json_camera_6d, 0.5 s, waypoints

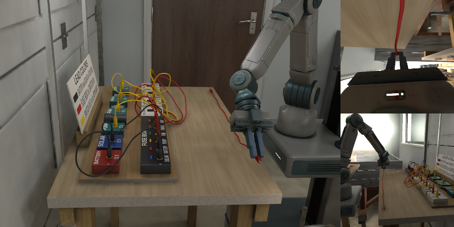R 235 108 928, 6 88 -48, 98 5 21, 11. Base. Camera 1266, 3 -93 -36
{"arm": {"position": [0.235, 0.108, 0.928], "rotation": [-0.207, 0.480, 0.852, 0.977, 0.051, 0.208], "gripper": 0.011}, "base": [0.000, 0.000, 0.000]}

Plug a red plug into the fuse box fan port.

{"arm": {"position": [0.160, 0.006, 0.929], "rotation": [-0.641, 0.113, 0.759, 0.768, 0.109, 0.631], "gripper": 0.000}, "base": [0.000, 0.000, 0.000]}
